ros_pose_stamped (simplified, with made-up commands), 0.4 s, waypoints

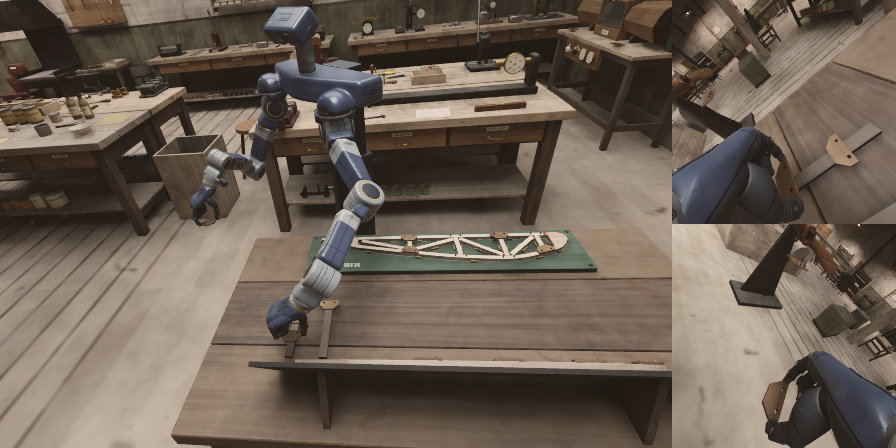R 502 -106 83, 0 0 -100, 100 -9 0, 33, tips 15 14 124, 15 80 125, 7 45 63, -10 43 56, -22 42 51. L 521 537 62, 0 0 -100, -72 69 0, 35, tips 15 -11 124, 15 -77 125, 6 -44 72, -10 -40 64, -21 -39 58. Base. Camera 710 1125 807, -44 -69 -58, -80 59 -10
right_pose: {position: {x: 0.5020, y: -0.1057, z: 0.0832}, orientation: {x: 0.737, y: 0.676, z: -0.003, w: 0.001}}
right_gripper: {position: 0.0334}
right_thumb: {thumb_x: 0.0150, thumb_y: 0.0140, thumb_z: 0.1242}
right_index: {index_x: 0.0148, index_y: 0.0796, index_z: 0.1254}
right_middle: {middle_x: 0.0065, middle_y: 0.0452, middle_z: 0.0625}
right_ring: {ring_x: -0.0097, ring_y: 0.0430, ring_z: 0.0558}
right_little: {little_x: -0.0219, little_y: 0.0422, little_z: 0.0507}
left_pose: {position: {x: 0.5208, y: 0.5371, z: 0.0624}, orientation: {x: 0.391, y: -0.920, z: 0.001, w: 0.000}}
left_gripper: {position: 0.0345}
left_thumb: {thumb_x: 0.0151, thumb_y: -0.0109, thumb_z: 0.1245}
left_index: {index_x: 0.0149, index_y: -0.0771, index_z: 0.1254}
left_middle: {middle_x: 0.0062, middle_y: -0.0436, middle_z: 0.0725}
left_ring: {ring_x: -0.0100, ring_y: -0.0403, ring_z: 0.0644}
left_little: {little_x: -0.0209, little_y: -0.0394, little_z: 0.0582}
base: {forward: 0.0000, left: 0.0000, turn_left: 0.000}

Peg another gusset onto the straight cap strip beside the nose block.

right_pose: {position: {x: 0.5047, y: 0.0084, z: 0.0818}, orientation: {x: 0.515, y: 0.857, z: -0.002, w: 0.001}}
right_gripper: {position: 0.0184}
right_thumb: {thumb_x: 0.0156, thumb_y: 0.0290, thumb_z: 0.1223}
right_index: {index_x: 0.0162, index_y: 0.0648, index_z: 0.1235}
right_middle: {middle_x: 0.0066, middle_y: 0.0444, middle_z: 0.0631}
right_ring: {ring_x: -0.0099, ring_y: 0.0429, ring_z: 0.0557}
right_little: {little_x: -0.0213, little_y: 0.0414, little_z: 0.0514}
left_pose: {position: {x: 0.4867, y: 0.4531, z: 0.0831}, orientation: {x: 0.203, y: -0.979, z: 0.000, w: -0.001}}
left_gripper: {position: 0.0193}
left_thumb: {thumb_x: 0.0161, thumb_y: -0.0274, thumb_z: 0.1225}
left_index: {index_x: 0.0167, index_y: -0.0622, index_z: 0.1229}
left_middle: {middle_x: 0.0062, middle_y: -0.0437, middle_z: 0.0678}
left_ring: {ring_x: -0.0099, ring_y: -0.0402, ring_z: 0.0598}
left_little: {little_x: -0.0199, little_y: -0.0394, little_z: 0.0548}
base: {forward: -0.0001, left: 0.0000, turn_left: 0.000}
